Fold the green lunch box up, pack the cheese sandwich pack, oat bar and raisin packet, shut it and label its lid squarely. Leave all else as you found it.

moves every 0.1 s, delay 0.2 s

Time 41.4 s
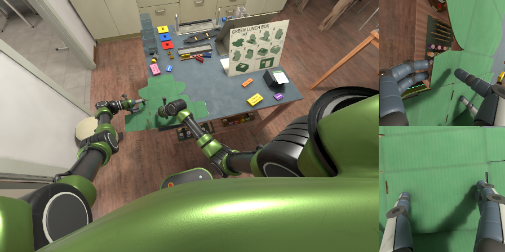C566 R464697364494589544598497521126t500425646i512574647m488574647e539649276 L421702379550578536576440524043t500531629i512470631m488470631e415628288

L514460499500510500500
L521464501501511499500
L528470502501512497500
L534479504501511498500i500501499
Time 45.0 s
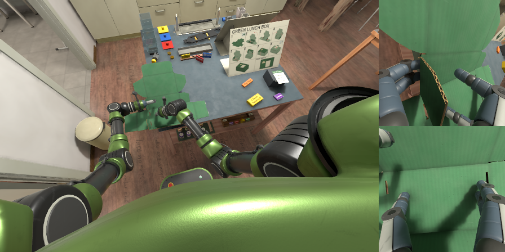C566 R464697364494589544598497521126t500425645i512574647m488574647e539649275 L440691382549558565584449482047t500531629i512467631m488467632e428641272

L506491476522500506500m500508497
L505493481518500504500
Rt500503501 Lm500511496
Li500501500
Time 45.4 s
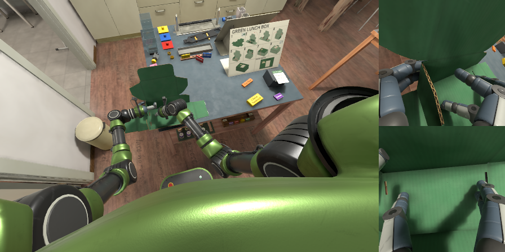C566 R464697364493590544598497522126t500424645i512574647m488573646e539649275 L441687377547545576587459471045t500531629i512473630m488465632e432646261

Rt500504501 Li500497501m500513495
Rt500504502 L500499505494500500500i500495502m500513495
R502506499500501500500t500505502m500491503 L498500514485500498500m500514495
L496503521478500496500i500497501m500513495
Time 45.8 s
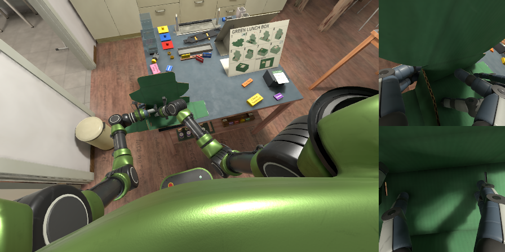C566 R464697364493590544597497522126t500423645i512574647m488573647e539649276 L442686373546536581587465466043t500531629i512475629m488466632e433647258

L495507525474500495500
Rt500505502m500491504 L493511524472498493500
L490514521472497492500m500505498
Rm500491504 L482515515476495492500m500503500
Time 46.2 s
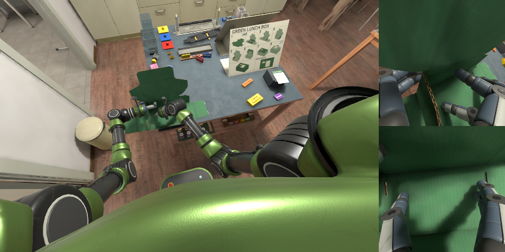C566 R464697364494590544597496522126t500424645i512574647m488573646e539649276 L440688378547548574586457473041t500531629i512471631m488474628e431644265

L474513508481495493500m500501501
Rm500492503 L474509502488496495500m500499501
Lm500497501
Rt500505502m500492502 Lm500496501
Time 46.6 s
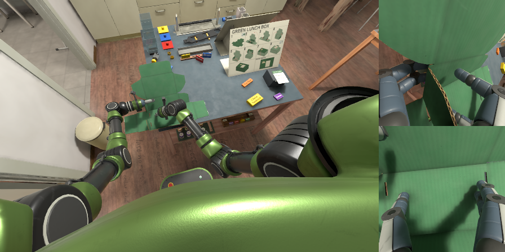C566 R464697364494590544598496522126t500424645i512574647m488573647e539649276 L436692384550562561582444489040t500531629i512471631m488477628e425638277

L498500500m500494502
Rm500492502
hold
hold
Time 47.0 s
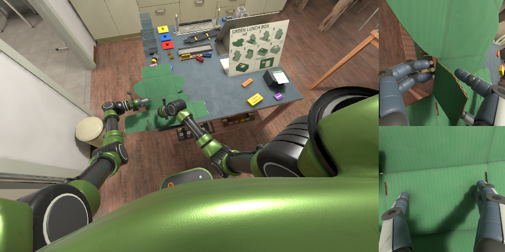C566 R464697364494590544598496522126t500424645i512574647m488573647e539649276 L431694384550564558581442494042t500531629i512471631m488473630e423636279

R503504499m500493503 L504500489497502505500
R503503499 L509500476494504510500
R503502499t500506503 L513500472493504512500
L513499480
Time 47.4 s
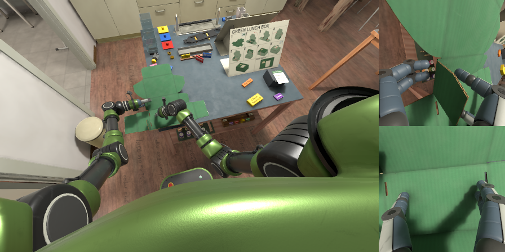C566 R464697364494590544598496522126t500425645i512574647m488574647e539649276 L432694382549566557582443494043t500531629i512471631m488471631e423636279

R509502502m500493502 L516499493
R517503505t500505502 L520499503
R525503509m500495501 L524499507
R529503510t500503501 L528500509
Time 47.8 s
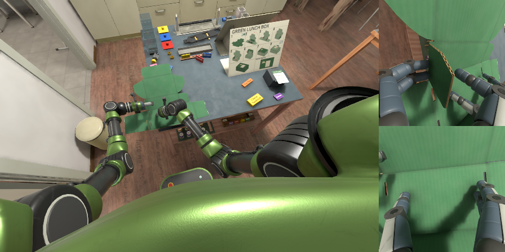C566 R465697364494590544598496522126t500427647i512574647m488572648e539649276 L435694377544573552587451494043t500531629i512470631m488470631e428641271

R531503511500499500500m500496501 L530500509500499500500
R531503511t500503500i500498500 L530500510
R527501509t500505501i500496501 L522491507
R519498506t500513504i500490503m500490503 L511479503t500502501i500499500m500499500
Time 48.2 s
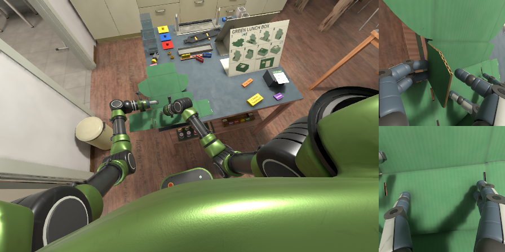C566 R473697367494590544598496522126t500426646i512574647m488571647e541649275 L444694380544573552587451494044t500531629i512470631m488470631e430641272

R514495502499498504500t500527506i500480505m500479504 L502469494497498503500t500511511i500489511m500489512
R512493499498496509500t500538504i500471505m500470504 L500465483492495507500t500518516i500486515m500484517
R512492498497493513500t500534501i500475503m500473503 L501465474487492511500i500483513m500482514
R512492497496492516500t500523497i500482500m500475501 L502466469485490513500t500510506i500490506m500490505
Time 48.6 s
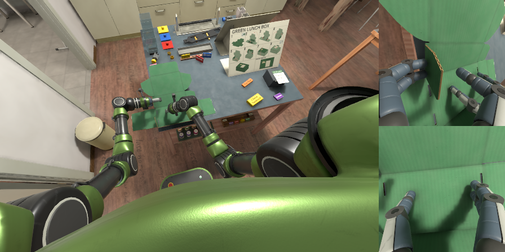C566 R478696369492590543597498523100t500443651i512559651m488563649e543650274 L447688380543574552588452496058t500538636i512463638m488463638e432642270

R511493497495492517500t500512495i500488497m500479498 L505469471484490514500m500497501
R511493497495492518500t500470495i500518494m500509495 L509473475483490514500m500500499
R512492498496492518500t500466497i500524495m500523495 L516481484483492514500
R513491499496492517500t500478498i500510497m500511498 L523489492482495514500
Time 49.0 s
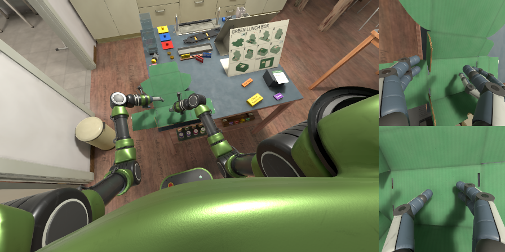C566 R481693368475589538594513530047t500472648i512536651m488537650e545650273 L447678371527587542593466511084t500551645i512450647m488450647e436646263

R513492499496492517500t500496498i500504498m500504499 L530496500481497514500
R513493500496492517500t500499499i500501499m500500499 L534501506480498514500
R513494500496492517500t500499500m500502500 L535508509481498513500
R513494500496492516500t500501500i500499500m500499500 L533517509481499512500
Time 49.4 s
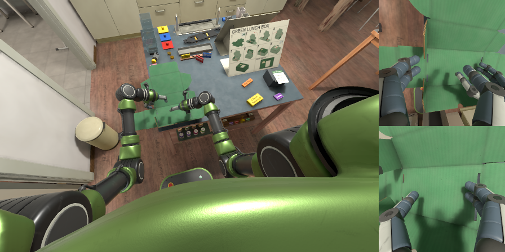C566 R484691368456584531587532537092t500445646i512553647m488554647e547650273 L454675368511596526596483522084t500551645i512450647m488450646e439645265

R511495501497493513500t500504500i500497500m500497500 L525534507484499508500
R508498501t500512500i500491500m500491500 L516552504486500504500
R505500501t500521499i500484500m500484500 L507554501491500501500
R503501500t500502500i500497500m500497500 L502544500
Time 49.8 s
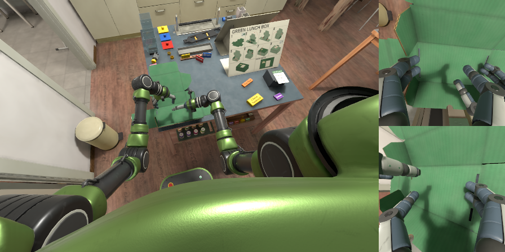C566 R488689368440577524577547542090t500446646i512552647m488553647e548650276 L463682371499600506597500525084t500551645i512450647m488450646e444640276

R507494501498502501500t500498500i500501500m500499500 L500531499
R513483501496505501500t500495500i500502500 L500523499
R519474500493507502500 L500516499
R523470499492508502500t500501500i500498500m500498500
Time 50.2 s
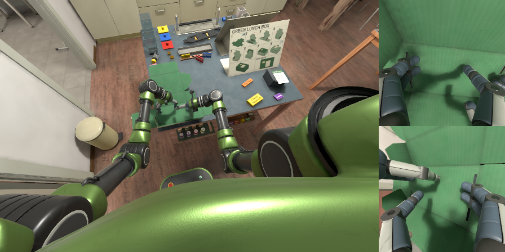C566 R490689368439576523576549542075t500454646i512546647m488545647e548649277 L464696371498600500597502525084t500551645i512450647m488450646e445638280

R524471496491509502500t500504500i500497500m500497500 L499509498
R525474492491510502500t500501500i500499500m500499500
R525477486491511501500t500505494i500495494m500495494 Lt500501501
R526481481491511500500t500508499i500494499m500494499 Lm500500501
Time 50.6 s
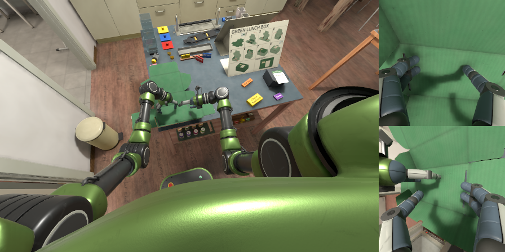C566 R496680369439576522578554531071t500456646i512544647m488544647e549650276 L464697372499600501597501525084t500550645i512449646m488450646e445638281

R525484477491510500500t500499500i500500499m500500499 Lt500502501
R525487475491510500500t500502493i500497493m500497493
R521491472491510500500t500501493i500497493m500498493
R517495468491510500500t500504491i500497493m500497493 Li500501501
